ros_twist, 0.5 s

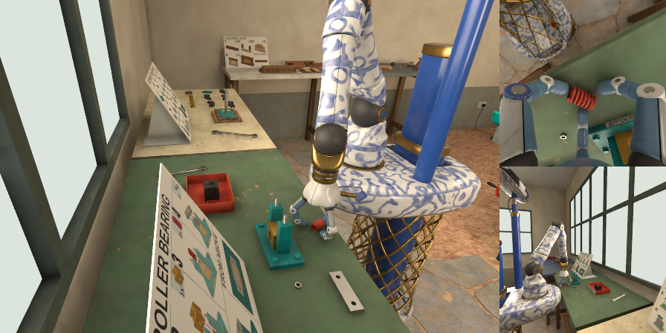R 298 224 1, -1 1 -100, 85 53 0, 47, tips 0 -32 133, 27 16 133, -27 15 133. Base. Camera 624 802 508, -21 -86 -46, -97 22 2

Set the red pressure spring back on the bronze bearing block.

twist: {linear: {x: 0.000, y: 0.000, z: 0.000}, angular: {x: 0.00, y: 0.00, z: 0.00}}
gripper: {position: 0.036}
thumb: {thumb_x: 0.000, thumb_y: 0.010, thumb_z: -0.003}
index: {index_x: -0.014, index_y: -0.008, index_z: 0.000}
middle: {middle_x: 0.012, middle_y: -0.006, middle_z: 0.000}
cmd_vel: {linear: {x: 0.000, y: 0.000}, angular: {z: 0.000}}
